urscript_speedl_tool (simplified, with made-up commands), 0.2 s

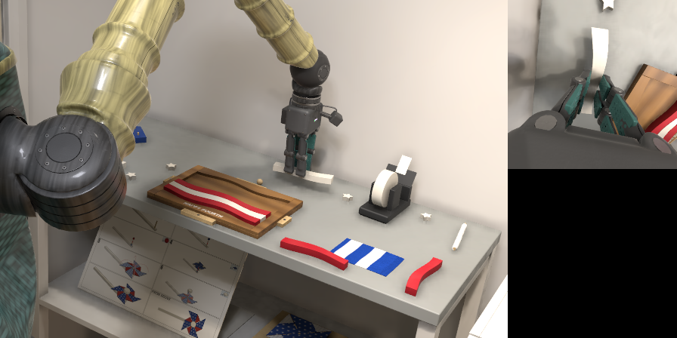R 172 727 1693, 1 100 0, -47 1 -88, 18. Camera 782, 4 40 91, 100 -10 0

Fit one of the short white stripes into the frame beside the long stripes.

speedl(in_tool([-0.059, 0.206, -0.067, 0.01, -0.01, 0.28]), a=5)
rq_move(255)
